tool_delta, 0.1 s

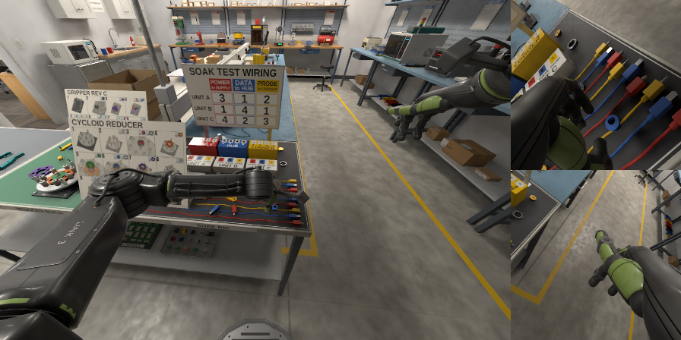R 343 201 323, 1 100 -1, 13 0 99, 0, tips 55 104 74, 21 71 125, 4 133 118, -13 73 121, -40 122 86. L 55 482 368, 0 100 1, -31 1 -95, 21, tips 16 -22 107, 17 -72 108, 6 -44 74, -10 -40 66, -21 -39 59. Base. Head 0 41. Camera 1396, 0 66 75, 100 0 0

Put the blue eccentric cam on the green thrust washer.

R500500500t500500501i500500500l500501498 L502497507t500500500i500500500m500500499r499500500l501500499 B500500500 E501500
